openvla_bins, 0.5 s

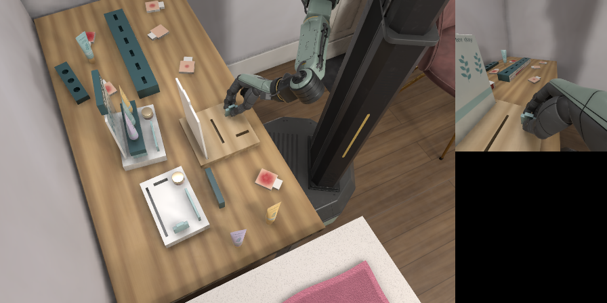R 15 -132 1084, -52 57 63, -41 -82 40, 5, tips 20 43 149, 31 67 151, 8 68 150, -13 48 80. Base. Camera 934, 0 -48 -88

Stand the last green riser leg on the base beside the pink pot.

128 124 121 128 128 128 0 129 133 126 127 125 127 128 126 127 128 128 123 128 128 128
